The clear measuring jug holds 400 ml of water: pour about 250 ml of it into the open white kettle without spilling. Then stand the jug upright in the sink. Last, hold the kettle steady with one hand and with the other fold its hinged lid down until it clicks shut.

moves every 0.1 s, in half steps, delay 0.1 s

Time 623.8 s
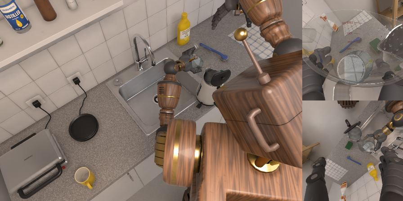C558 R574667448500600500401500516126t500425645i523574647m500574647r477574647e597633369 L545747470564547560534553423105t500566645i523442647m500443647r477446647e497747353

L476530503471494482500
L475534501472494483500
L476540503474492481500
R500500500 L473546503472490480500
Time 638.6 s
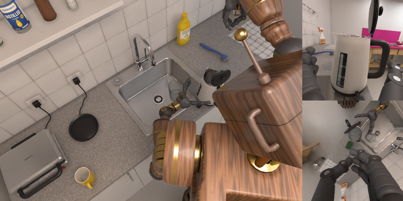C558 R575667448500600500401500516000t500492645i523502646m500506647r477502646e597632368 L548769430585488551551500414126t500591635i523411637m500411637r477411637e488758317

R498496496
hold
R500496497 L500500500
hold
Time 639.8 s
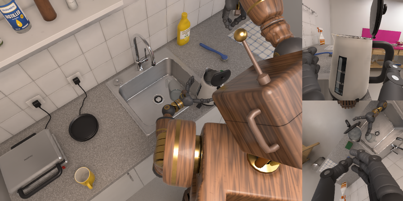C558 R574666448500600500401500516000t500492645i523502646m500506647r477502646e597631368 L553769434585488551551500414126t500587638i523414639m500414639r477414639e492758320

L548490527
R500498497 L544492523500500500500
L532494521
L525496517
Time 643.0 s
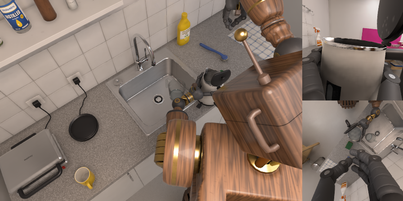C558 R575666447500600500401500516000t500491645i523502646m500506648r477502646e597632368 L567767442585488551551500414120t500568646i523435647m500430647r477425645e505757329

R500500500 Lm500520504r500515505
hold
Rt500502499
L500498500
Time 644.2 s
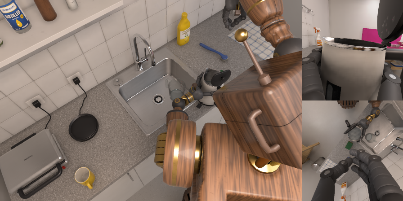C558 R574666448500600500401500516000t500491645i523502646m500506648r477502646e596632368 L567767442585488551551500414119t500568646i523435647m500431647r477426645e505757329

hold
hold
Rt500502499
hold
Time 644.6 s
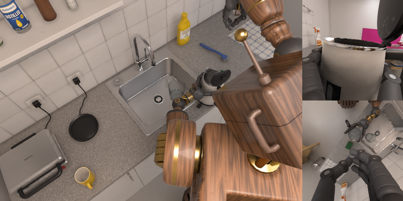C558 R575666448500600500401500516000t500492645i523502646m500506648r477502646e597632368 L567767442585488551551500414119t500568646i523435647m500431647r477426645e505757329

hold
hold
hold
R497500497 L499498499
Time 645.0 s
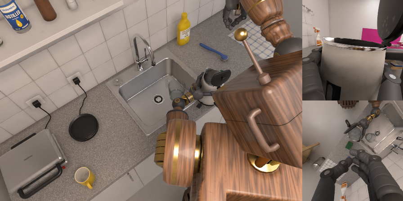C558 R575666448500600500401500516000t500491645i523502646m500506648r477502646e597632368 L567767442586488550551500414119t500568646i523435647m500431647r477426645e505757329

hold
R500498497
Rt500503499
R499498499 Lr500513505
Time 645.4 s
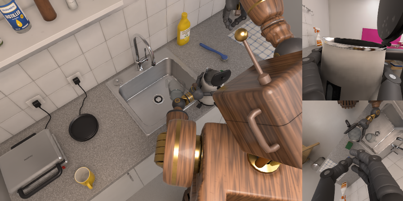C558 R575666447500600500401500516000t500491645i523502646m500506648r477502646e597632368 L567767442585488551551500414119t500568646i523435647m500431647r477426645e505757329

hold
hold
hold
Rt500502499 L497498497
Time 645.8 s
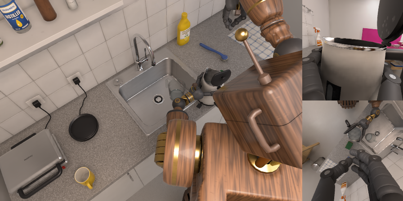C558 R575666448500600500401500516000t500492645i523502646m500506648r477502646e597633368 L567767442585488551551500414119t500568646i523435647m500431647r477425645e505757329

hold
hold
hold
hold
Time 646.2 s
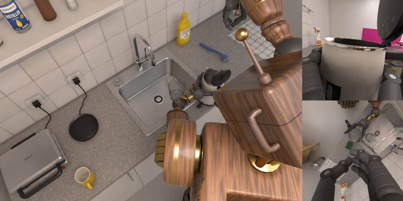C558 R575666448500600500401500516000t500491645i523502646m500506648r477502646e597632368 L567767442585488551551500414119t500568646i523435647m500431647r477425645e505757329

hold
R498498496 L497498497
hold
hold
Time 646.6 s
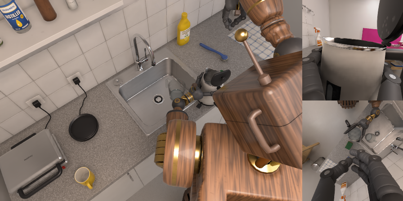C558 R574666447500600500401500516000t500491645i523502646m500506648r477502646e596632368 L567767442585488551551500414119t500568646i523435647m500431647r477425645e505757328

Rt500503499
hold
hold
hold
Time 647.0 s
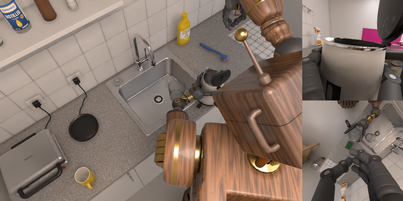C558 R574666448500600500401500516000t500492645i523502646m500506648r477502646e596631368 L567767442585488551551500414119t500568646i523435647m500431647r477425645e505757329

Rt500502499
hold
hold
R500498497 L499498499
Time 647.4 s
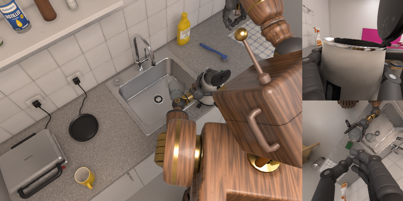C558 R575666448500600500401500516000t500491645i523502646m500506648r477502646e597631368 L567767442585488551551500414119t500568646i523435647m500431647r477425645e505757329

R500498497
hold
hold
hold
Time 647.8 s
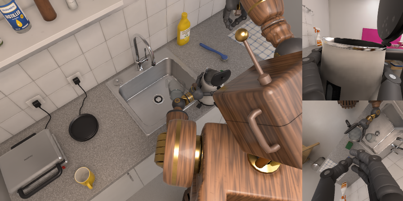C558 R575666447500600500401500516000t500491645i523502646m500506648r477502646e597632368 L567767442585488551551500414119t500568646i523435647m500431647r477425645e505757329

hold
hold
Rt500503499
hold
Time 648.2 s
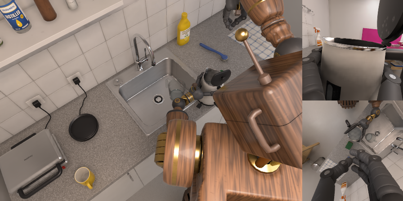C558 R575666448500600500401500516000t500491645i523502646m500506648r477502646e597632368 L567767442585488551551500414119t500568646i523435647m500431647r477425645e505757329

L499498499
R499498499 Li500522503m500520505r500513505
Rt500502499
R499500499
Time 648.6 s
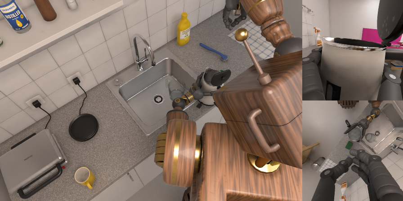C558 R575666448500600500401500516000t500492645i523502646m500506648r477502646e597632368 L567767442585488551551500414119t500568646i523435647m500431647r477424645e505757329

Rm500497499
hold
hold
R499498499 L497500497
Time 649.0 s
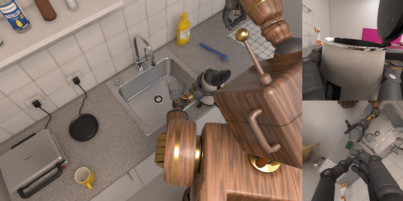C558 R574666448500600500401500515000t500491645i523502646m500506648r477502646e596632368 L567767442585488551551500414120t500568646i523435647m500431647r477424645e505757329

hold
Rt500503499m500496498
hold
hold
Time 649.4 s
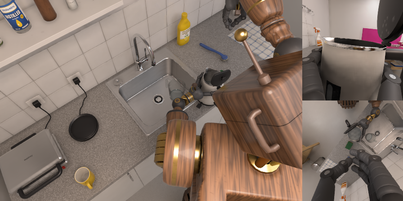C558 R575666448500600500401500516000t500492645i523502646m500506648r477502646e597632368 L567767442585488551551500414120t500568646i523435647m500431647r477424645e505757329

L499498499
Rt500502499m500497499
hold
hold
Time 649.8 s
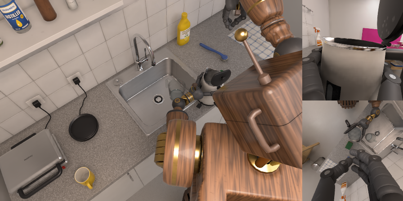C558 R575666448500600500401500516000t500492645i523502646m500506648r477502646e597632368 L567767442585488551551500414120t500568646i523435647m500431647r477424645e505757329

hold
hold
R500498497 L500498497
L497498497
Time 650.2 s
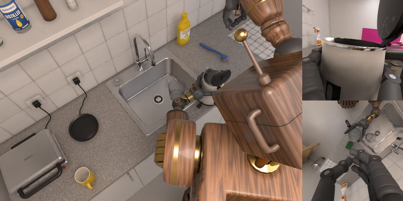C558 R575666447500600500401500516000t500492645i523502646m500506648r477502646e597632368 L567767442585488551551500414120t500568646i523435647m500431647r477424645e505757329

hold
hold
hold
R496498499t500503499 Li500523503m500522505
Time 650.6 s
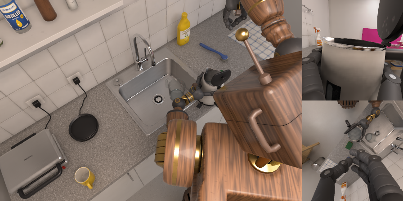C558 R575666448500600500401500516000t500492645i523502646m500506648r477502646e597632368 L567767442585488551551500414120t500568646i523435647m500431647r477424645e505757329

hold
R499500499 L499498499
hold
hold
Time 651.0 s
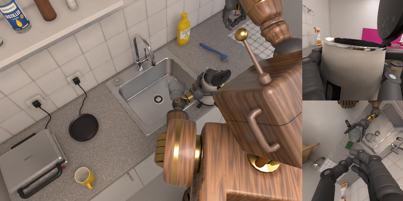C558 R575666448500600500401500516000t500492645i523502646m500506648r477502646e597632368 L567767442585488551551500414119t500568646i523435647m500431647r477424645e505757329

Rt500502499
hold
Lr500512504
hold
